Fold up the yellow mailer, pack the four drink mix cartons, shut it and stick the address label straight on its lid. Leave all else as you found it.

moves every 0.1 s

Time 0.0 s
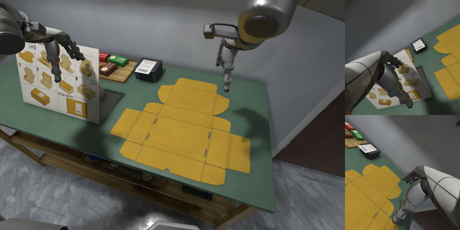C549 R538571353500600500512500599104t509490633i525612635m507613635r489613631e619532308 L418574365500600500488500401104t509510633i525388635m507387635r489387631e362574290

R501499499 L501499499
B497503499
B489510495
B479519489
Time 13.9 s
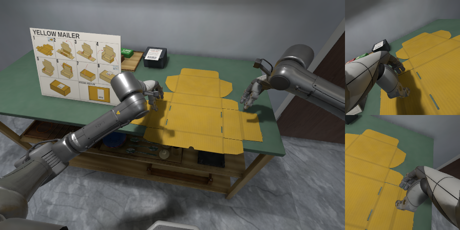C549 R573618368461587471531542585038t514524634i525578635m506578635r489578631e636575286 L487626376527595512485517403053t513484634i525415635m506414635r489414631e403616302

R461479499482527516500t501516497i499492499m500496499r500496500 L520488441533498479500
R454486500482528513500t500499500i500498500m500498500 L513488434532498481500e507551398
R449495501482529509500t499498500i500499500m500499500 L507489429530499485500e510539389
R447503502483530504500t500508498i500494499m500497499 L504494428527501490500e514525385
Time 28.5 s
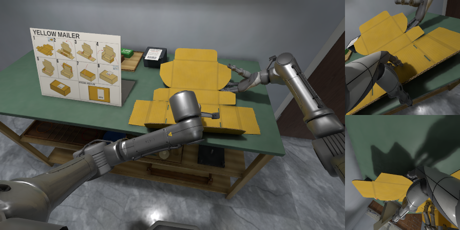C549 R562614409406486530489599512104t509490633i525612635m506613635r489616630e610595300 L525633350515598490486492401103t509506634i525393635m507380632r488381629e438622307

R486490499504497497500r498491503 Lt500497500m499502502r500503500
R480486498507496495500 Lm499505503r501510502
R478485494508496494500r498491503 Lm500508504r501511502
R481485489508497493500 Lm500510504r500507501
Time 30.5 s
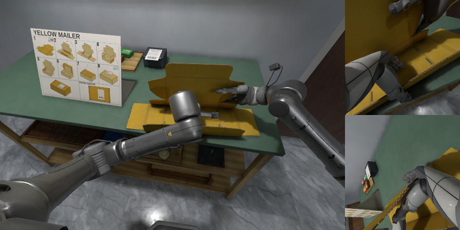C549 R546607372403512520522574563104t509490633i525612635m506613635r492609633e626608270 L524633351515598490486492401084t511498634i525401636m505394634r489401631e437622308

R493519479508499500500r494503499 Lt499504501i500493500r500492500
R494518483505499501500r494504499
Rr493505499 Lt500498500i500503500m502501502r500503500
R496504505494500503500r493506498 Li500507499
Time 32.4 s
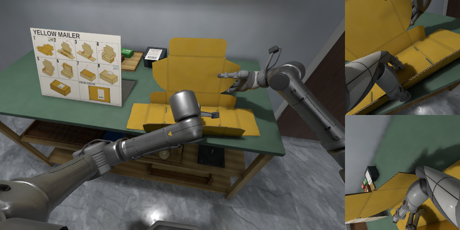C549 R549602387403512519520581555104t509490633i524612634m506613635r489613631e624600283 L525633351515598490486492401077t511494634i525406635m505395634r489407631e438622308

hold
R516501500t500501500i500498501m500498500r500498500e507495496 L494499493501502498500t500491500i500505500m501506502
R532503500r500497500e513492491 L489493488506503496500t501477499i499513500m501510502
R539503500r500499500e514491490 L485486486509502495500t503463494i499521498m500514500r500501500
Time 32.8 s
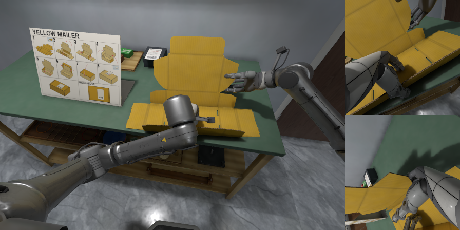C549 R558603387403511519520581555104t509491633i524611635m506611635r489611631e626599280 L522631348518598496484499401054t514480634i524415635m506403635r489407631e434623305

R538502499 L484482485509501495500t503462490i499523496m500516498r500505500
R538502500 L484480485508499497500t502469489i499522495m500518497r500508500
R537505501501500497500 L484479485506498498500t500484494i499513497m500515498r500510500
R535514506505501485500 L484479485505497500500t494529508i501486504m500503502
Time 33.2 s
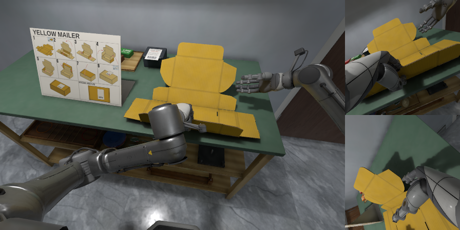C549 R574606388403515520523580556103t509491633i524611635m506611635r489611631e631595276 L515622342523597508486511402004t519450626i524434632m506424633r489417631e427625302

R530523511510500472500 L485479485505497501500t493537509i502482504r500504500
R518519509510499475500 L488484489503498501500i502483503
R506509503 L494493495501499501500t498509501i501496500
R500502500501501497500 Lt500497500i500502500
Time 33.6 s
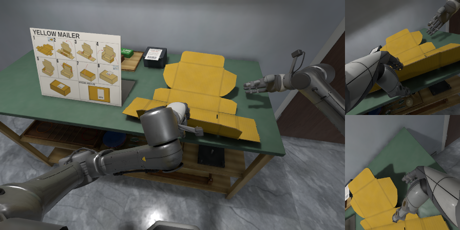C549 R582613392410538522542565564103t509491633i524611635m506611635r489611631e633593277 L512617339521597513488515402048t513483635i525418636m506420635r489419631e427625302

hold
R498499499
R499499499
hold
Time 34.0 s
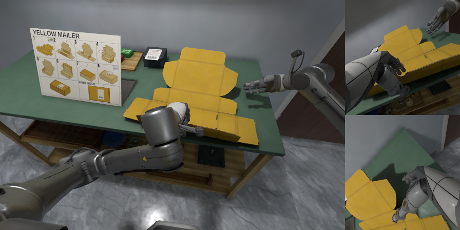C549 R582613392410538522543565563103t509491633i524611635m506611635r489611631e633593277 L512617339521597512488515402043t514479635i525420636m506420636r489419631e427625302

L499499499
hold
hold
R505512486503504487500 L490502500499506501500
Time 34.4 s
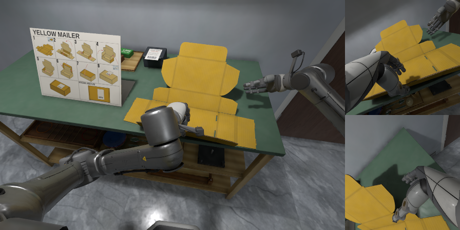C549 R582614391411540523545563563103t509491633i524611635m506611635r489611631e633593276 L511617339521597512487515402043t514479635i525420636m506420636r489419631e427625302

R511525474506507475500 L482506501498512502500
R511527469508508473500 L480508502499512501500
R509524473507507477500 L483510503500508500500
R505515484504504486500 L486513504501504500500
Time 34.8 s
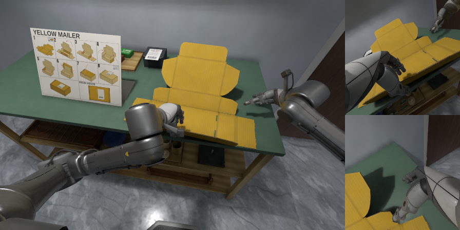C549 R588626381434566537570536562103t509491633i524610635m506611635r489611631e636598265 L504621340520598508472513405043t514479635i525420636m506420636r489419631e414623300

L489513505502501500500
L493508503
R499500500500500500500r499500500
hold
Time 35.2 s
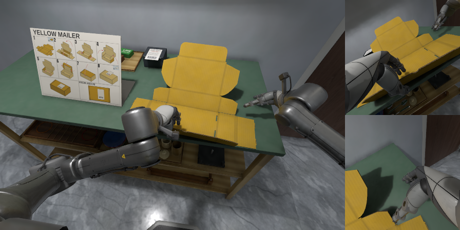C549 R589627380436567537571534562103t509491633i524610635m506611635r490611631e636599264 L502625342520597509472515405043t514479635i525420636m506420636r489419631e410624296

L500500500
R499500499r498501500 L500501500t501496500i500503500m500502500r500502500
L500506501t501493500i500506500m500505500r500505500
L500511503i500507500m500505500r500505500
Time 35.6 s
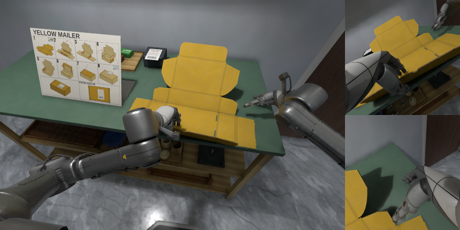C549 R589627380436567537571534562103t509491633i524610635m506611635r489611631e636599264 L502627342520598509472514405035t514475635i525424636m506423636r489422631e410624296

Rr498501500 L500513504t501494500i500507500m500505500r500505500
L500513504t501494500i500507500m500505500r500505500e495500496
L500512503t501494500i500507500m500505500r500505500
L500510503t501495500i500507500m500505500r500505500
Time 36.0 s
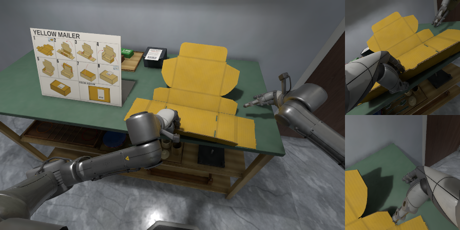C549 R589627380436567537571534562103t509491633i524610635m506611635r489611631e636599263 L503632344520598509472514405020t516468635i525433636m506429636r489428631e408625294

Rr498502500 L500507502499500499500t501494500i500507500m500505500r500505500
L500506502498500500500t501494500i500507500m500505500r500505500
L500505502497500501500t501494500i500507500m500506500r500505500
Rr497502500 L501504502494500502500t501494499i499507499m500505500r500505500
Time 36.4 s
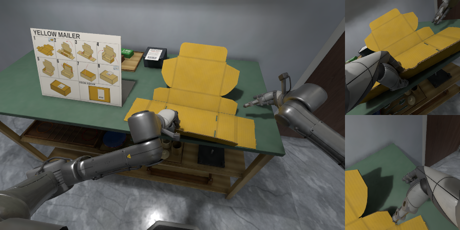C549 R589627380436567537571534562103t509491633i524610635m506611635r489611631e636599264 L503634346520598506472511405007t517461635i525441636m506435635r489435631e408625294

L501505502491500503500t501494499m500504500r500505500
L500507502488500503500t500499499m500504500r500505500
L500507502486500504500i500502500r500505500
L500508501486500504500m500503501r500505500
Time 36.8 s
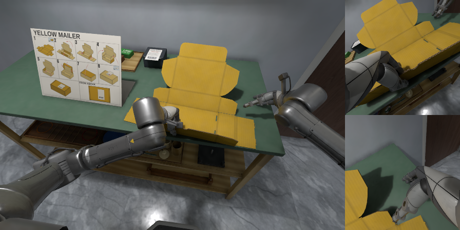C549 R588627381436567537571534562103t509491633i524610635m506611635r489611632e636599264 L503634347515598490472495404005t516463635i525445636m506439634r489439631e412622300

L500508500486500504500m500503501r500505500
L499508499486500503500r500504500
L499507499491499502500t500498500m500501502
Lm500501502
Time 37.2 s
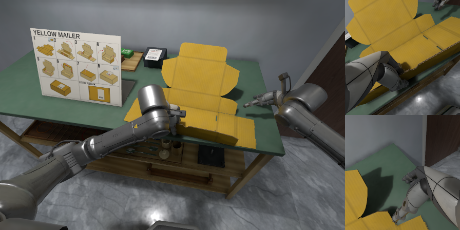C549 R589627381436567537571534562103t509491633i524610635m506611635r489611632e636599264 L503634347511597477473481406002t516463635i525446636m506444633r489445630e416619305

L499507496498500500500m500501502
Lt502484495i498508497m500499500r500503501
Lt504470487i496516493m500502498
Rr500501500 Lt505460480i495522489m500506496r500505499
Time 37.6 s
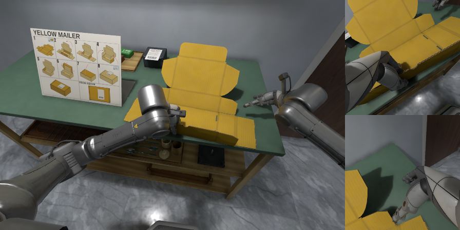C549 R589627380436567537571534562103t509491633i524610635m506611635r489611632e636599264 L503634347511597477472481406000t517461634i526447635m506446633r489447630e416619305

Rt501504502i501504499m500501500 Lt505461480r500503499
Rt505532505i501512495m500511499r499504499 Lt505462481i494521489m499507497
Rt512570498i503530483m499529494r497511497 Lt505462481m499506497
Rt518596475i504539473m499538487r496532486 Lt505462481
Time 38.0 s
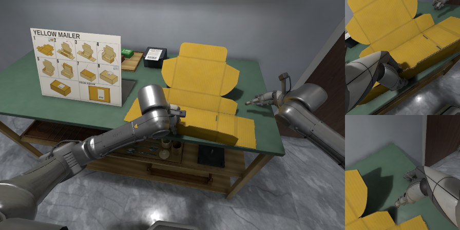C549 R589627380436567537571534562076t516539637i526629627m506632632r490614631e636599264 L503634347511597477472481406000t517460634i524447635m506446633r489447630e416619305

Rt516579467i503533474m498539478r495540479 Lt505462481
Ri502518483m499521486r495530482 Lt504462481r500503498
Ri500505495m499510491r496513490 Lt504462481
Rt501506494i499499501m500502498r497504497 Lt504462481
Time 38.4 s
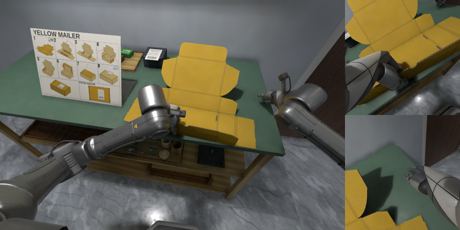C549 R589627380436567537571534562039t529600606i528651610m505661614r488650612e636599264 L503634347512597477472481406000t517460634i524447635m506446633r489447630e416620305

Rt499495499i492474519m499479513r497495504 Lt504462481r500503499
Rt497478496i489437529m499421517r498446519 Lt504462481
Rt494456488i493415521m501393481r500402496 Lt504462481
Rt494453484i498432506m503416451r500403460 Lt504462481
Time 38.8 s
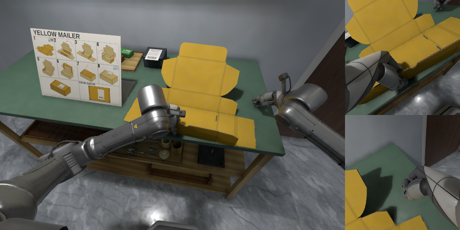C549 R589627380436567537571534562000t525569602i517582639m505563616r486571621e636599264 L503634347512597477472481406000t517460634i524447635m506446633r489447630e416620305

Ri502456496m502465452r503449447 Lt504462481
Rt499487490i501482496m501494478r502488467 Lt504462481
Ri500493498 Lt504462481
Rt500498499m500500498r500500494 Lt504463481
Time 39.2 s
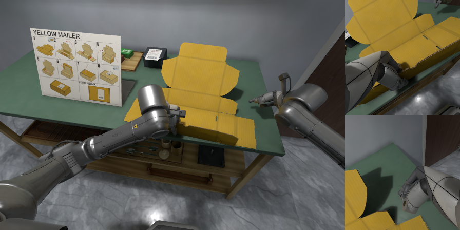C549 R589627380435567537571534562000t523549587i518552635m506547581r489543575e636599264 L503634347512597477472481406000t517460634i524447635m506446633r489447630e416620305

R490505501i500499500 Lt504463481
R477516502500501500500 Lt503463481
R470522504 Lt503463481
R470522504 Lt503463481
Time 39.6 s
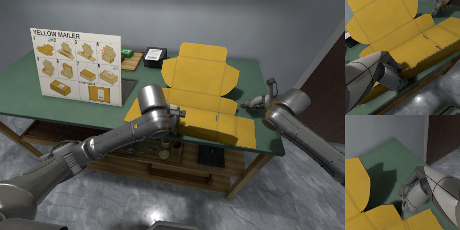C549 R580634382435567538571535561000t523548587i519552635m506547580r489543571e631605266 L503634347512597477472481406000t517460634i524447635m506446633r489447630e416620305

R473513502 Lt503463481
R475503499 Lt503463481
R477498495501500500500 Lt503463481
R480492491503499499500 Lt505462480r500502499
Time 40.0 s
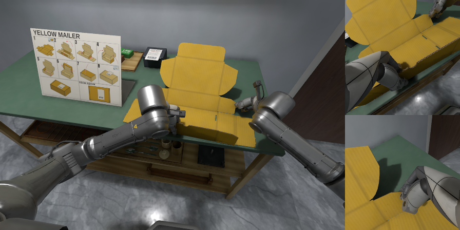C549 R570635381436567538572533562000t523548587i519552635m506547580r489543571e625610269 L503634347512596477473481406000t517460634i524447635m506447633r489448630e416620305

R486486488505498496500t500499500r501501500e502500497 Lt505461480
R492483485506496493500 Lt505461480
R492481484508494491500 Lt505462480
R489481485509494490500 Lt505462480
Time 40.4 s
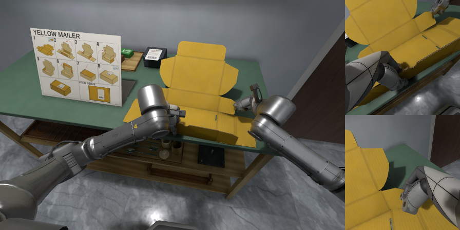C549 R566628375442570541570518569000t522548587i518552635m506547580r490544571e627610266 L503634347512596477473480406000t517460634i524447635m506447633r489447630e416620305

R485482488509493489500r499499500 Lt505462480
R481483491508492487500 Lt505462480
R477486495507492485500 Lt505462480
R474490499507492485500i500498499 Lt505462480
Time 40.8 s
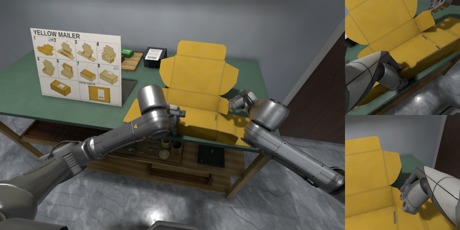C549 R559621372452576544564496577000t522548587i518553635m506547580r489543571e626609268 L503634347512596477473481406000t517460634i524447635m506447633r489447630e416620305

R473493504508492484500e489499520 Lt505462480
R474497507509493483500e488499521 Lt505462480
R475501510510492483500i500498499 Lt505462480
R477505512511492482500i500499500 Lt505462480
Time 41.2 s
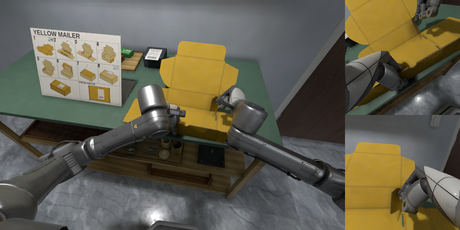C549 R549621376467580550550470581000t522548587i519551634m506547580r489543571e621609276 L503634347512596477473481406000t517460634i524447635m506447633r489447630e416620305

R484504510508494486500 Lt505462480
R492502504504497494500i500499500 Lt505462480
Ri500499500 Lt505462480
Ri500501500 Lt505462480
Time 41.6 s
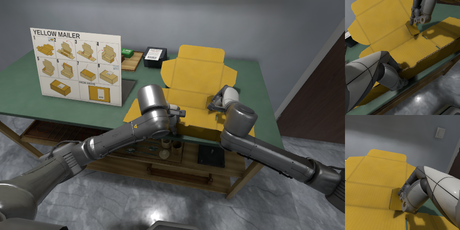C549 R546622378472580554544461581000t522547587i519550634m506547580r489543571e618610279 L503634347512596477473481406000t517460634i524447635m506447633r489447630e416620305

R500500500i500501500 Lt505462480
R500500500 Lt505462480
Lt505462480
R501500500 Lt505462480
Lt505462480
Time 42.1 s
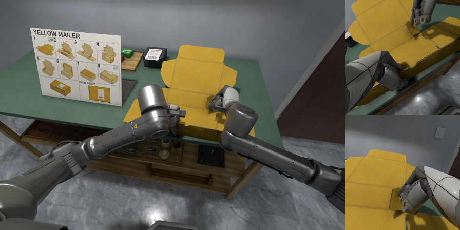C549 R546622378472580554544461581000t522547587i519549633m506547580r489543571e618610278 L503634347512596477473481406000t517460634i524447635m506447633r489447630e416620305

Lt505462480
Ri499503501 Lt505462480
Lt505462480
R503499499498501502500i499504501 L500506498499500501500t505462480
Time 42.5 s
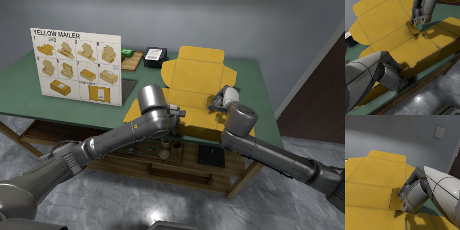C549 R546622378472580553544461581000t522547587i519550634m506547580r489543571e618610278 L503634347512596477473481406000t517460634i524447635m506447633r489447630e416620305

R515497495493504511500i499504501 L502507498499499501500t505462480
R530494491488506520500e522490483 L506507499499498501500t505462480
R541491490487506523500i499505502e531483477 L510506500499497501500t505461480
R545489488489505520500i499503501e534479473 L514506500499497501500t505461480
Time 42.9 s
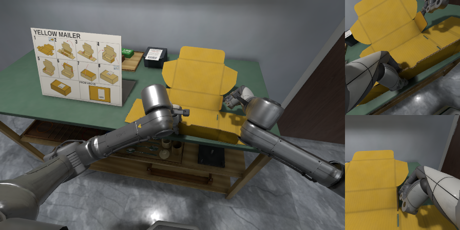C549 R559619374454577544558489581000t522547587i518552635m506547580r489543571e627606272 L506634348512596476476480405000t517461634i524448635m506447632r489447630e419620306

R540490477494501510500i500501500e533480467 L514506501500497501500t505461480
R531491465500498501500e531482460 L512506500500497500500t505461480
R521494455504496494500e526485455 L509506500499497500500t505461480
R514497449506495490500i500499500 L506506499t505461480
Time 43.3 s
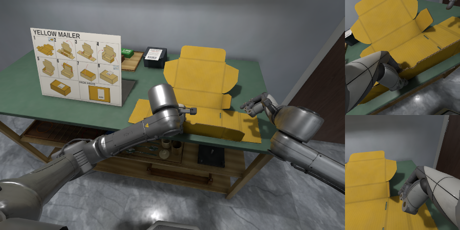C549 R571616358452577543555488583000t522547587i519552634m506547580r489543571e640599255 L510634349513596477480479404000t517461634i524448635m506447632r489447630e423620307

R510497445506495489500i500498500 L503506499500499501500t505461480
R507500445506496490500i500499500 Lt505461480
R499508450505497492500i500501500e505500455 Lt505461480
R491516459503498495500e497509464 Lt505461480
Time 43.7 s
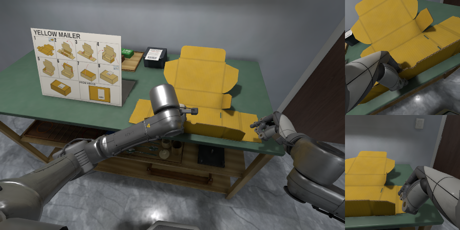C549 R573618336460579547549475584000t522547587i519550634m506547580r489543571e645596234 L510634349513597477481480404000t517461634i524448635m506447632r489447630e424620308

R483520472i500501500e489519478 Lt505461480
R479520485i500502501 Lt505461480
R480515501i500502501 Lt505461480
R484510513 Lt505461480
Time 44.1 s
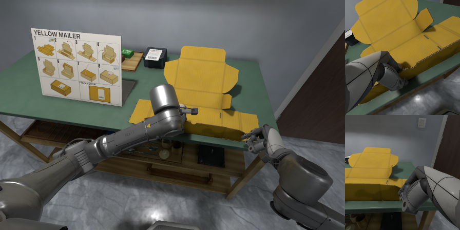C549 R566625333461579547548474584000t522547587i519551634m506547580r489543571e639606229 L511635349513597477481480404000t517461634i524448635m506447632r489447630e424620308

R492506520499500501500 Lt505461480
R499503523498501501500 L501506498t505461480
R500500524496503502500i499501500e497501528 Lt505461480
R497499524494504503500e496501532 Lt505461480
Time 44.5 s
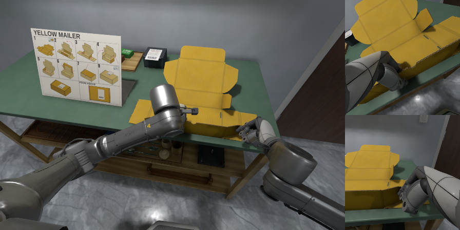C549 R564627342460580545551479583000t522547587i519549633m506547580r489543571e636609239 L511634349513597477481480404000t517461634i524448635m506447632r489447630e424620308

R492498523493504504500e492503534 Lt505461480
R488497521492504505500i499504502e490504535 Lt505461480
R485497518490503506500 Lt505461480
R481497515488502507500 Lt505461480
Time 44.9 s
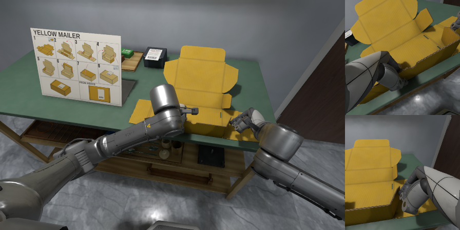C549 R559626350455582536556495583000t522547587i519552634m506547580r489543571e632610253 L511634349513597477481480404000t517461634i524448635m506447632r489447630e424620308

R479496511486501507500 Lt505461480
R478496507485500507500 Lt505461480
R477496502484500507500 Lt505461480
R477497497484500506500e490494529 Lt505461480
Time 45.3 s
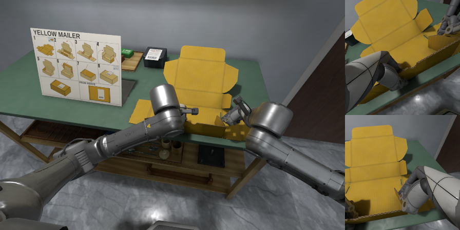C549 R550625352447582520556516581000t522547587i519552634m506547580r489543571e627609267 L511634349513597477481480404000t517461634i524448635m506447632r489447630e424620308

R478497492485499505500 L500506498499500500500t505461480
R482497490487498504500 Lt505461480
R490497493492499502500 Lt505461480
Lt505461480
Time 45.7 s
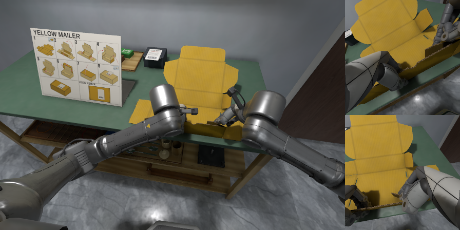C549 R543624348442581505554534577000t522547587i518552635m506547580r489543571e624608275 L511634349514596477481480404000t517461634i524448635m506447632r489447630e424620307

Lt505461480
R500500500 Lt505461480
R502500501502500499500 Lt505461480
R514501504511501496500 Lt505461480
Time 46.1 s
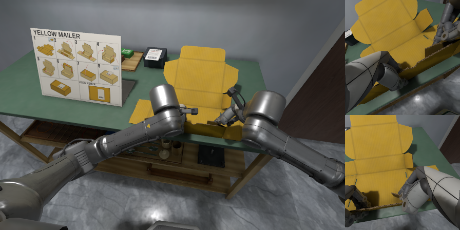C549 R544624349443582507554531578000t522547587i519552635m506547580r489543571e624607275 L511634349514596477481480404000t517461634i524448635m506447632r489447630e424620307

R526500505520502493500 Lt505461480
R536494499521501492500i500501500 Lt505461480
R541488493518501492500e527491460 Lt505461480
R544483490514501494500e530482459 L501504498t505461480
